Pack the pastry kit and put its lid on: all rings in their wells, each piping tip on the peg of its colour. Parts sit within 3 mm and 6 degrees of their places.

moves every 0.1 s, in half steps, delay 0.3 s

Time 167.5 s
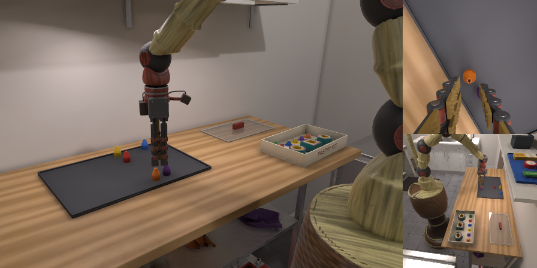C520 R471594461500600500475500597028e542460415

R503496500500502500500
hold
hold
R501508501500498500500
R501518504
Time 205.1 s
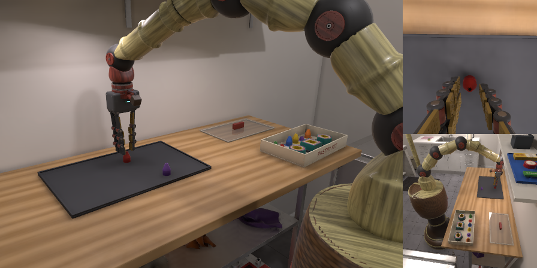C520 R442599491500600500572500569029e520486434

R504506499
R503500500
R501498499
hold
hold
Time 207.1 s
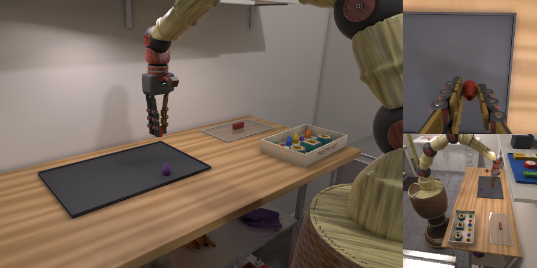C520 R471585498499600500572501569022e540468433

R608498525
R608496525
R608496525
R607496526
R607496526
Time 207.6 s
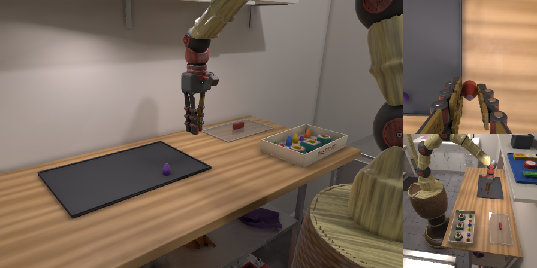C520 R500585506499600500572501569022e555461434

R608496525
R608498525
R608500525500500500500
R607500526
R607502526501500499500
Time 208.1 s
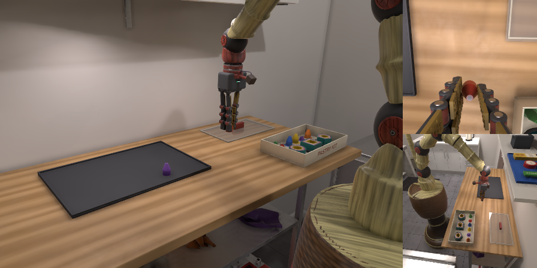C520 R530585514499600500572501569022e569457435

R605506525
R598510523
R587512520
R570516516
R555516512
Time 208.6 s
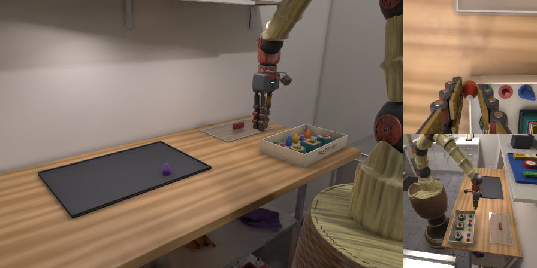C520 R559587522499600500572501569022e581457439

R537514507
R523510504
R511504500
hold
hold
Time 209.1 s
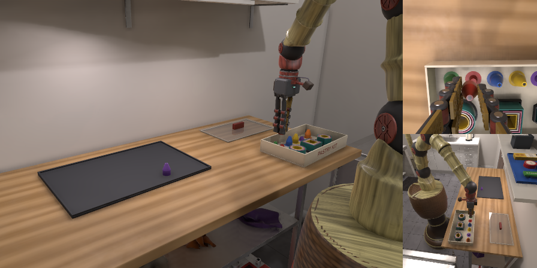C520 R577592527499600500572501569022e588459443

hold
hold
hold
R499498496
hold
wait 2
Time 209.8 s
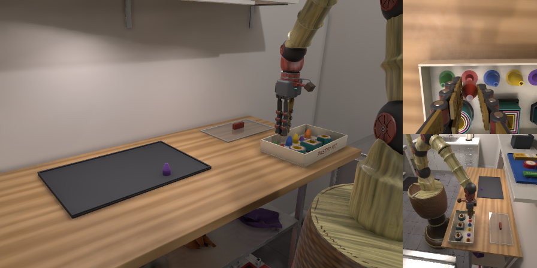C520 R578593527500600500572500569022e588460444

R503508497
R503522497
R502534496
R500536497
R500534497
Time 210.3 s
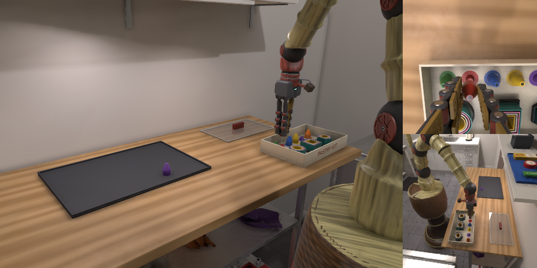C520 R578593527500600500572500569022e588460444

R500526497
R502518496
R502510496
hold
hold
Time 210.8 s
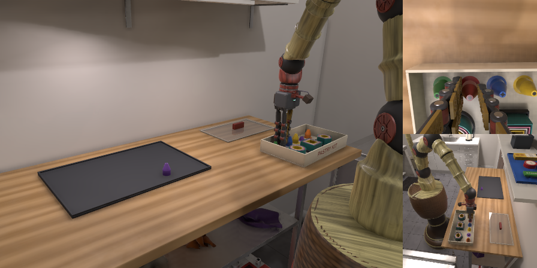C520 R578603527500600500572500569022e587465448

R501498499500500500510
R501496499500500500506
hold
hold
hold
hold
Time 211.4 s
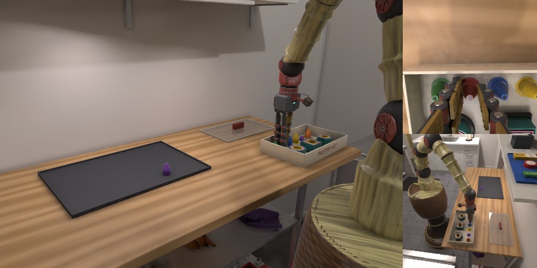C520 R578605527500600500572500569022e587466449

R500494497
R500478497
R499456496
R490434490
R475424482
R446438469
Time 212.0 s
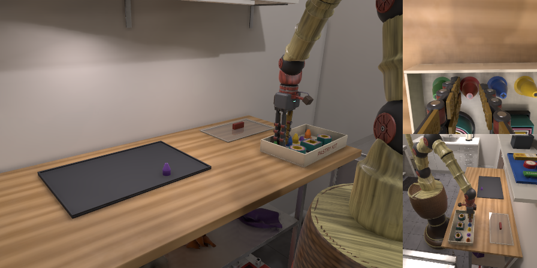C520 R578604527500600500572500569028e587465448

R419462452
R406482443
R404488442
R406494443
R406496443
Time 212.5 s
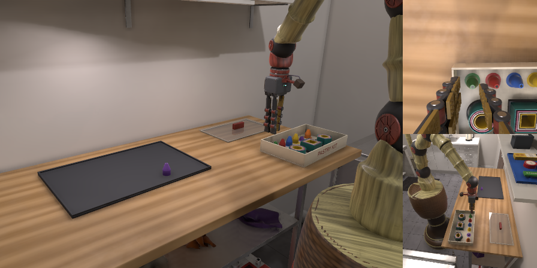C520 R564588519500600500572500569028e584456438

R406496443
R404498442
R404498442
R404496445
R404496445
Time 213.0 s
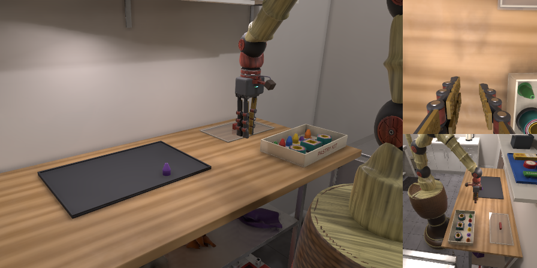C520 R538587504501600500572499569028e574453429

R406498443
R406500443
R404502445
R403504443
R406508443
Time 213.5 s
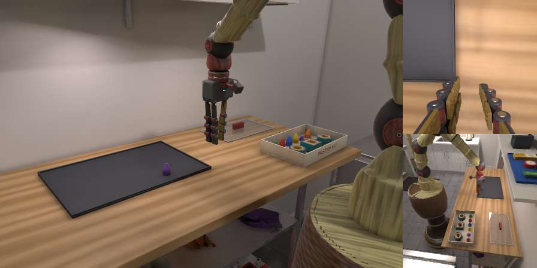C520 R514588490501600500572499569028e563453423

R414510449
R424514454
R438516463
R453518470
R468516481
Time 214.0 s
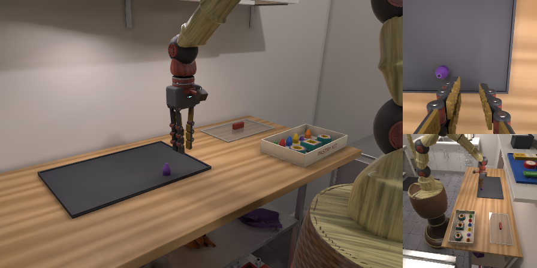C520 R489590475501600500572499569028e551456420

R483512488
R495506494
hold
hold
hold
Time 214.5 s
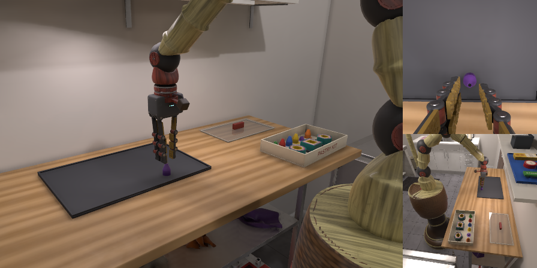C520 R476595468500600500572500569028e544460419

R500496500
hold
R501496501
hold
hold
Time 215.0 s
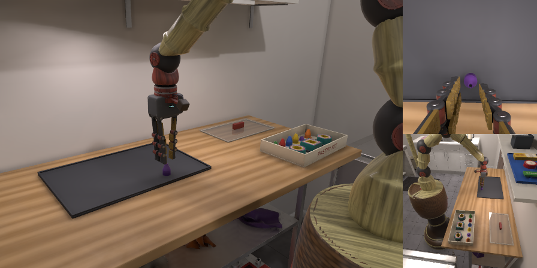C520 R476595468500600500572501569028e543460419

hold
R501508499
R500518500
R503528500
R503532500
R503530500
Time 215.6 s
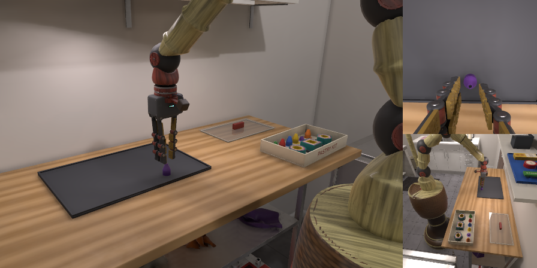C520 R476596468499600500572501569028e543461419

R501524499503500500484
R503516497
R503506497500500500500
hold
R503498500
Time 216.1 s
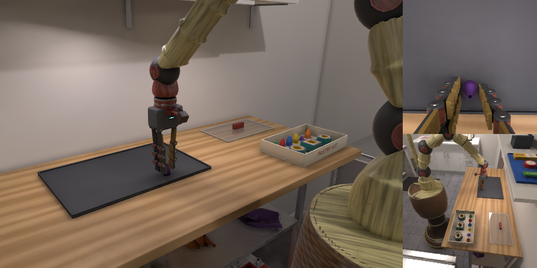C520 R476604469500600500572500569028e540465421

hold
hold
hold
hold
hold
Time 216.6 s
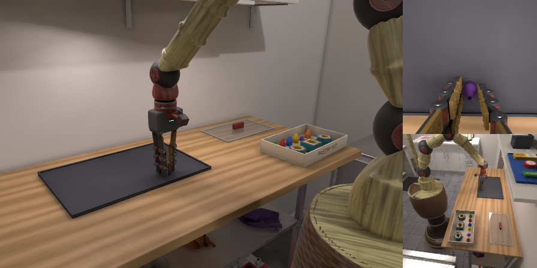C520 R476605469500600500572500569023e539465422

R501478499
R503454500
R508428503
R520420509
R546428528
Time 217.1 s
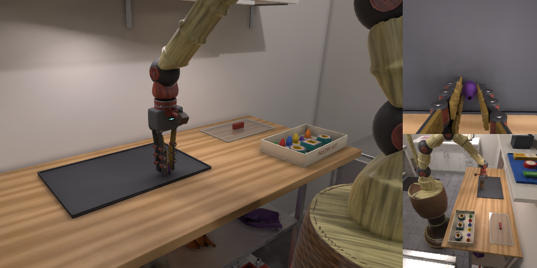C520 R476603469500600500572500569022e540465421

R573450546
R590472555
R594482560
R596492558
R594496557
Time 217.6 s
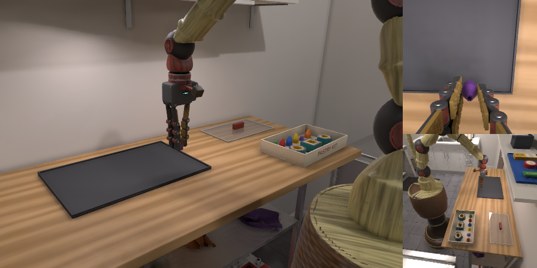C520 R488586476499600500572500569022e551456419

R594498557
R594498557
R594498557
R594498557
R593498558
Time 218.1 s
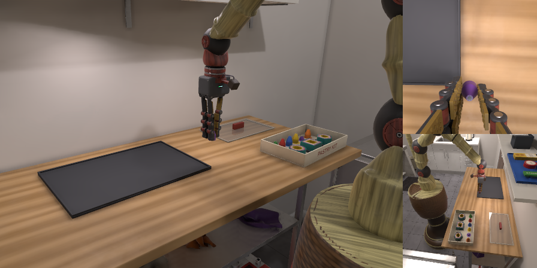C520 R511585491499600500572501569022e563453423

R593498558
R594498557501500499500
R593498555
R593496555
R594496557
